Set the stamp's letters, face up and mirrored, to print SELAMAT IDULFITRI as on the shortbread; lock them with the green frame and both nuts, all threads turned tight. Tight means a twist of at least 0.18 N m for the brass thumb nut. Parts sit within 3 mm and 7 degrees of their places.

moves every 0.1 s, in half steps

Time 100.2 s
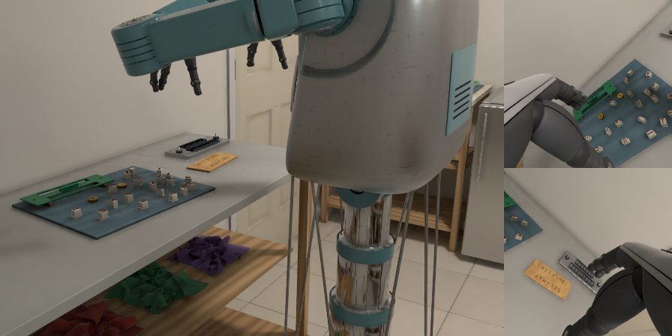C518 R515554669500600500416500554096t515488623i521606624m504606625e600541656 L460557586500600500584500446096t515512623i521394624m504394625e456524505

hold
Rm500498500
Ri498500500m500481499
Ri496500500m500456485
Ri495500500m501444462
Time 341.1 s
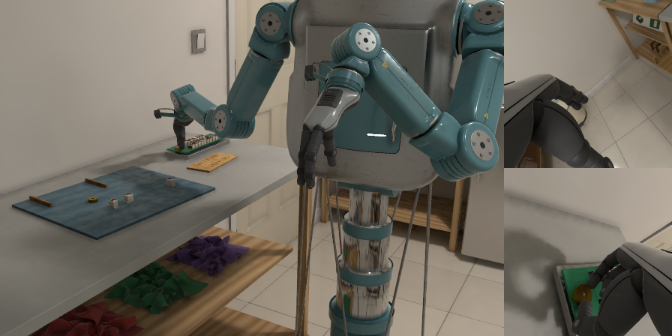C518 R444630711499600500489500599009t514529606i518563607m507544566e491587628 L533573478500600500549500587096t515512623i521394624m504394625e600571498

R494502500499540498500
R496502498499540498500t508514493i502488494m500500499
R496504498500530500500
R497504500500514500500t507516492i502486493m500501499
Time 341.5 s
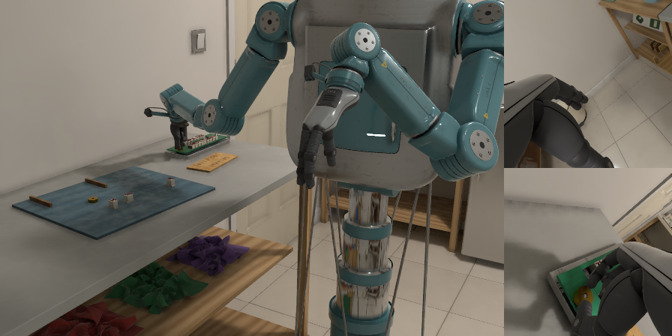C518 R444630711499600500515500599010t514529607i518564608m506544565e484584627 L533573478500600500549500587096t515512623i521394624m504394625e600571498

hold
R500500500500498500500
Rt507517491i502485492m500500499
hold
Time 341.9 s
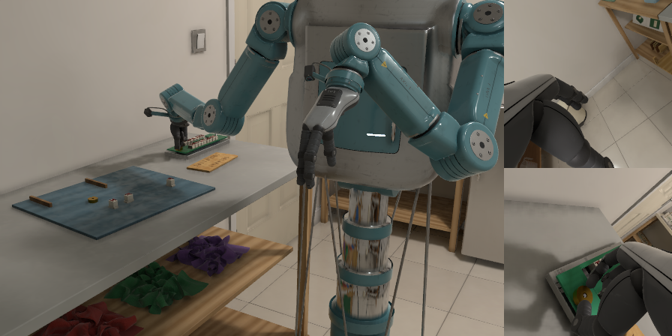C518 R444630711499600500515500599010t515529607i519564608m506545564e485585627 L533573478500600500549500587096t515512623i521394624m504394625e600571498

hold
hold
R496502501500514500500
R496504501499526498500t507518490m500500499
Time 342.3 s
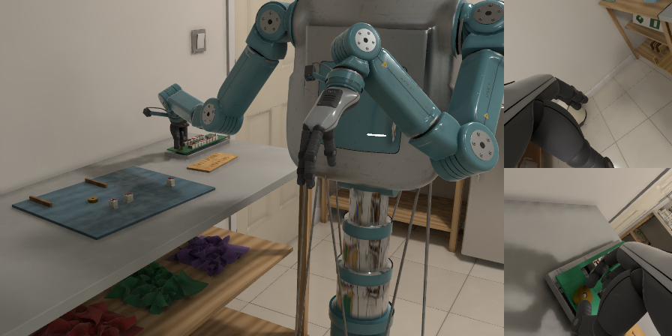C518 R444630711500600500520500598010t515529607i519564608m506545564e484584627 L533573478500600500549500587096t515512623i521394624m504394625e600571498

R496504501499530498500
R496506501500532500500
R496506501500532500500
R497504500498530501500
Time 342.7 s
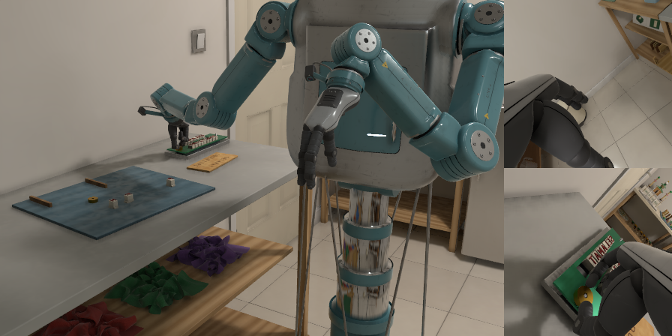C518 R444630711500600500540500592010t513530607i520564608m506545563e479580629 L533573478500600500549500587096t515512623i521394624m504394625e600571498

R497504500498520501500
R497506500500510500500
hold
Rt512518490
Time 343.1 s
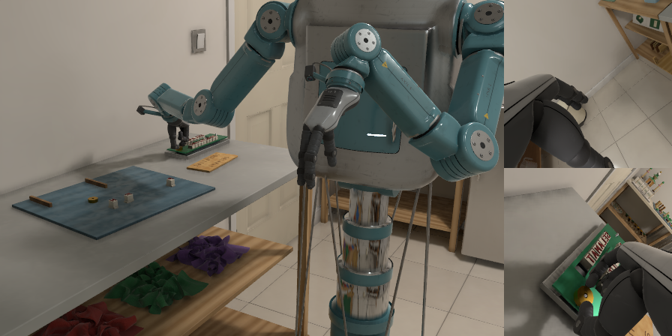C518 R444630710500600501545499589010t513530607i520564608m506545563e478579630 L533573478500600500549500587096t515512623i521394624m504394625e600571498

Rt508514494i501487494
R498504501t503505498i500495498
Rt500499500i500501500
hold
Rt500497500i500503500
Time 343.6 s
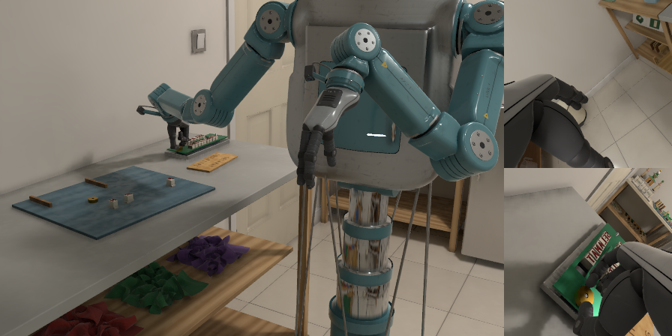C518 R443631711500600500546500589011t513529607i520565608m506545563e478579630 L533573478500600500549500587096t515512623i521394624m504394625e600571498

Rt499497500i500503500
R500494500t499493501i499506500m500500502
R500468500t502495500i498505500m500499506
R499446498t504497500
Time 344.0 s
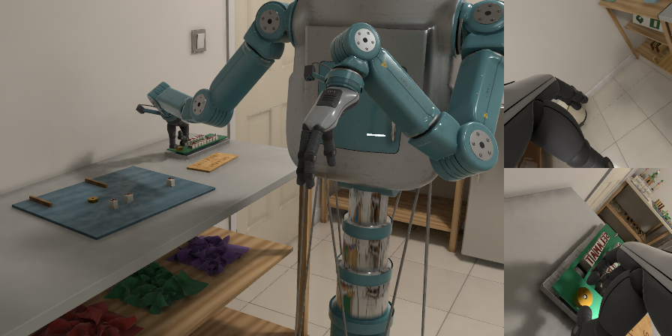C518 R443628711500600500546500589019t512523607i519570608m506544565e477579630 L532573478500600500549500587096t515512623i521394624m504394625e600571498

R494450487499494498500m500500506
R488464471499486498500i499500500m500500506
R479476447500474500500
R469480424500464500500m500500503
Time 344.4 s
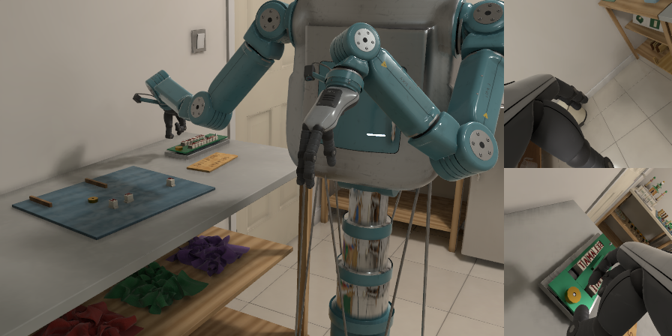C518 R441619704500600500537500593020t516522607i517571608m506544573e477580624 L532573478500600500549500587096t515512623i521394624m504394625e600571498

R462488403500456500500
R456496393500448500500m500500501
R455500389500446500500
R454500387497446500500
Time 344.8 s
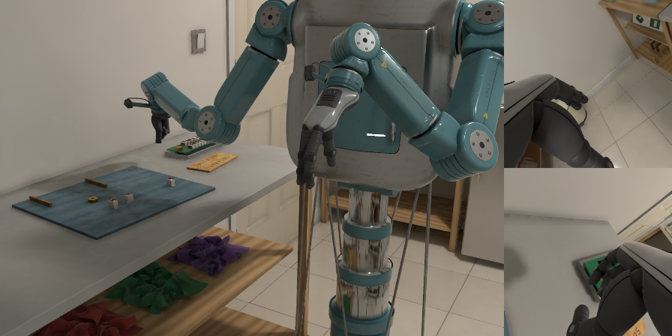C518 R433617685500600501506499600020t516522607i517571608m506544574e483586607 L533573478500600500549500587096t515512623i521394624m504394625e600571498

R454502387497446500500
R455502389500446500500
R455500389500446500500
R455500389498446501500
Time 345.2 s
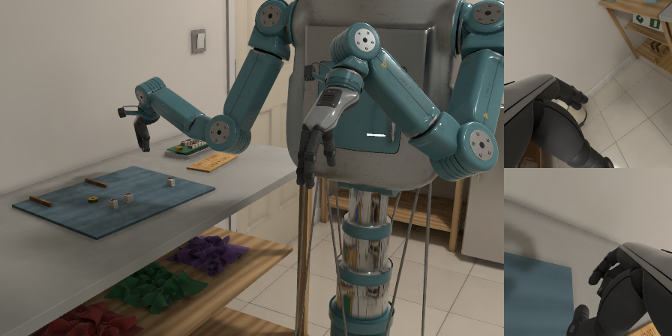C518 R422617658500600501461500592020t516522607i517571608m506544574e490589596 L533573478500600500549500587096t515512623i521394624m504394625e600571498

R455502389498446501500e526506478
R455506389499446498500
R455514391500446500500
R455522391498448501500
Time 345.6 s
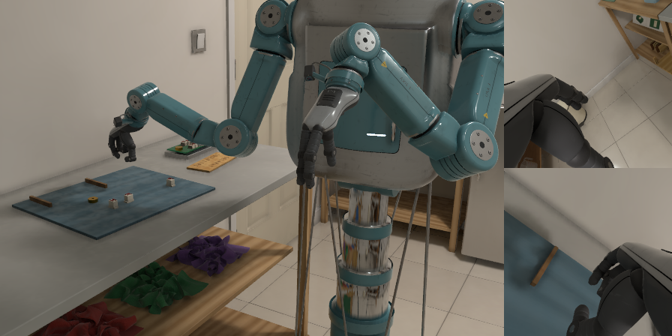C518 R412619633500600501427500569020t516522607i517571608m506544574e495590592 L533573478500600500549500587096t515512623i521394624m504394625e600571498

R456528390497448500500
R456530393497448500500
R461530405498454501500
R465526419498460501500
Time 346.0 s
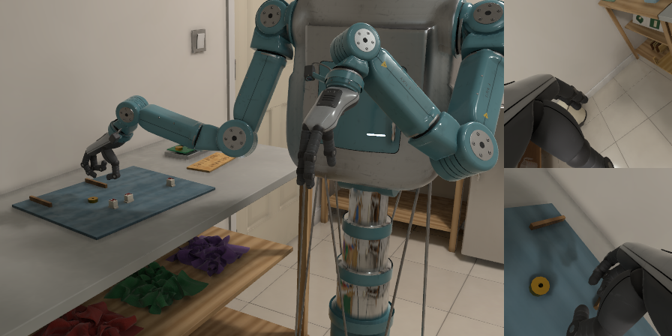C518 R403625611500600500407500537020t516522607i517571608m506544574e495590590 L532573478500600500549500587096t515512623i521394624m504394625e600571499

R476524441498472501500
R486520465500482500500
R493512485
R497502497498498501500
